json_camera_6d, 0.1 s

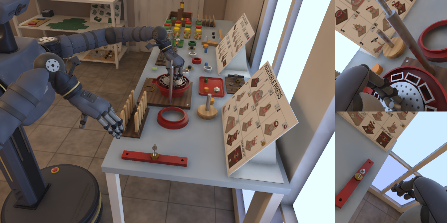R -199 49 747, -4 81 59, 99 11 -8, 96, tips 15 -12 123, 21 106 124, 4 106 125, -13 107 122, -28 104 102. L 29 -165 1237, -4 81 59, -80 -38 47, 6, tips 15 -32 124, 24 -52 125, 6 -54 125, -10 -42 56, -22 -42 51. Base. Camera 689, 4 -81 -59
{"right": {"position": [-0.199, 0.049, 0.747], "rotation": [0.127, -0.579, 0.805, 0.991, 0.107, -0.079], "gripper": 0.096, "thumb": [0.015, -0.012, 0.123], "index": [0.021, 0.106, 0.124], "middle": [0.004, 0.106, 0.125], "ring": [-0.013, 0.107, 0.122], "little": [-0.028, 0.104, 0.102]}, "left": {"position": [0.029, -0.165, 1.237], "rotation": [-0.600, 0.451, -0.661, -0.799, -0.375, 0.469], "gripper": 0.006, "thumb": [0.015, -0.032, 0.124], "index": [0.024, -0.052, 0.125], "middle": [0.006, -0.054, 0.125], "ring": [-0.010, -0.042, 0.056], "little": [-0.022, -0.042, 0.051]}, "base": [0.000, 0.000, 0.000]}

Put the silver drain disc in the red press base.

{"right": {"position": [-0.199, 0.049, 0.746], "rotation": [0.127, -0.579, 0.805, 0.991, 0.106, -0.079], "gripper": 0.096, "thumb": [0.015, -0.012, 0.123], "index": [0.021, 0.106, 0.124], "middle": [0.004, 0.106, 0.125], "ring": [-0.013, 0.107, 0.122], "little": [-0.028, 0.104, 0.102]}, "left": {"position": [0.028, -0.162, 1.241], "rotation": [-0.600, 0.452, -0.660, -0.799, -0.375, 0.469], "gripper": 0.000, "thumb": [0.017, -0.039, 0.122], "index": [0.023, -0.048, 0.123], "middle": [0.006, -0.051, 0.123], "ring": [-0.010, -0.043, 0.056], "little": [-0.021, -0.042, 0.051]}, "base": [0.000, 0.000, 0.000]}
